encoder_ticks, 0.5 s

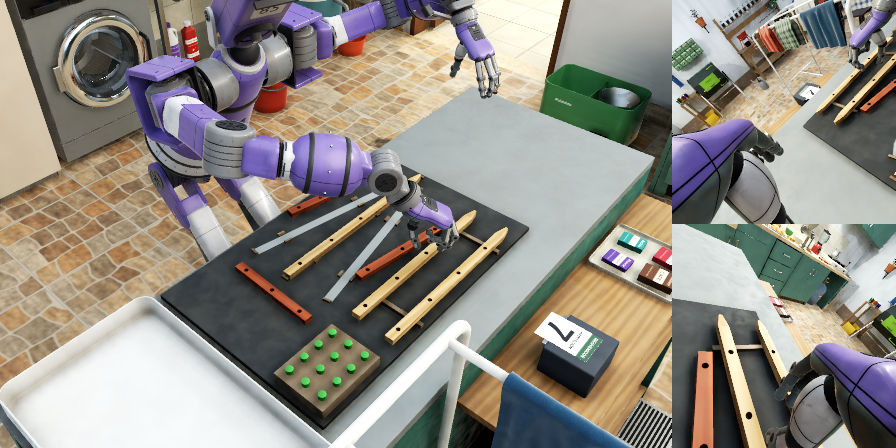R joints 135 20 -110 69 105 -43 4, 662 -5 85, 0 0 -100, 73 68 0, 32, tips 15 24 125, 23 70 126, 6 70 125, -10 41 66. L joints 122 85 -59 106 94 -82 8, 472 388 229, 0 0 -100, -97 25 0, 96, tips 15 12 123, 21 -106 124, 4 -106 125, -13 -107 122. Torso joints 343. Base. Camera 1208 -872 1007, -52 55 -65, 73 68 0
3585,2273,792,2836,3244,1558,2090,32,15,24,125,23,70,126,6,70,125,-10,41,66,3435,3014,1372,3255,3112,1111,2140,96,15,12,123,21,-106,124,4,-106,125,-13,-107,122,343,0,0,2048

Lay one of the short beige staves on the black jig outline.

3614,2190,710,2760,3137,1556,2417,32,15,23,125,23,70,126,6,70,125,-10,41,66,3435,3014,1372,3254,3113,1111,2140,96,15,12,123,21,-106,124,4,-106,125,-13,-107,122,343,0,0,2048
